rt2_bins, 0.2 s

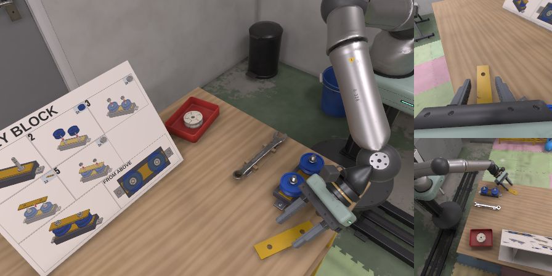R 776 99 42, 75 -31 -59, -38 -93 0, 50. Camera 1095 220 662, -46 -52 -72, -70 71 -6

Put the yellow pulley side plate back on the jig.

0 128 128 119 128 128 128 140
